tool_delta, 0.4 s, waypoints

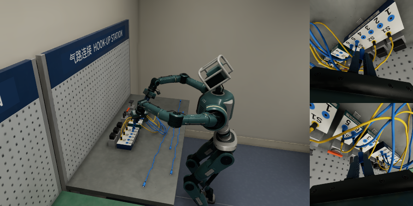R -64 914 1831, -43 86 -26, 65 9 -75, 12. L -120 921 1537, -27 89 36, -90 -10 -43, 12. Base. Camera 1101, 1 44 90, 100 -3 0

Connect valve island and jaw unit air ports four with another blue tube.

R447538573501477514488 L494505548499474485488 B500500500
